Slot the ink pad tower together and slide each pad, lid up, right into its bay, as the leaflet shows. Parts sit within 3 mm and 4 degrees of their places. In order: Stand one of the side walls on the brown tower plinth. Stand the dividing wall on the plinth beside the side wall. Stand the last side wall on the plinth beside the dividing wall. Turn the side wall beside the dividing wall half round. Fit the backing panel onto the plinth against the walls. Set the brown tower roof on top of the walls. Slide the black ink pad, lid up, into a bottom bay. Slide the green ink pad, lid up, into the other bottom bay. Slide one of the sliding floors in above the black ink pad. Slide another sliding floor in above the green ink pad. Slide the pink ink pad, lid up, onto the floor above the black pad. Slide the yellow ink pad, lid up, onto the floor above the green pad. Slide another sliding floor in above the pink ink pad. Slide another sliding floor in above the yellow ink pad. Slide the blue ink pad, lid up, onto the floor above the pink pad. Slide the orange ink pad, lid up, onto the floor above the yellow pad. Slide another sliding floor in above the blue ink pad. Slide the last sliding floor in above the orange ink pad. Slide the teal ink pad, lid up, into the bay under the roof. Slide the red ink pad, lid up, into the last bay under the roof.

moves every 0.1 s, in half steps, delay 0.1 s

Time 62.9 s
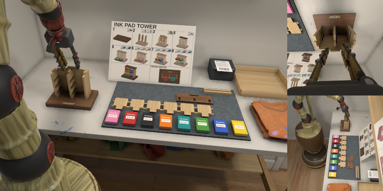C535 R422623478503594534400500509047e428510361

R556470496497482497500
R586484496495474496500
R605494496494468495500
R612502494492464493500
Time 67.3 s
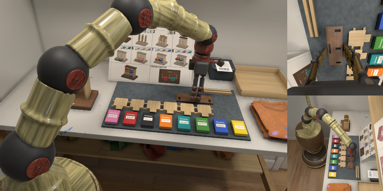C535 R559658475499600500490500400066e490548407

R498504499
hold
hold
hold
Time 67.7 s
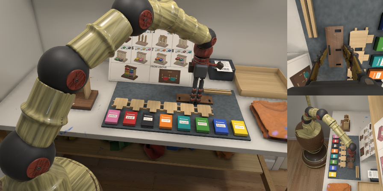C535 R559660475499600501490501400058e490548407

hold
hold
R497484500
R494470500
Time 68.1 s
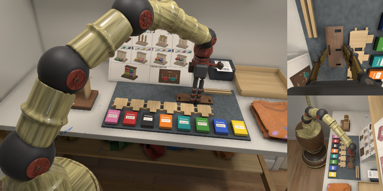C535 R559660475499600501491500400057e490548407

R486454498
R471448496
R445450496
R418458497
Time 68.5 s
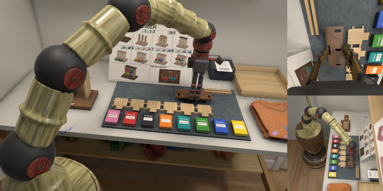C535 R555651475500600501490501400057e485541404

R399460496
R395458495
R393458494
R395458495
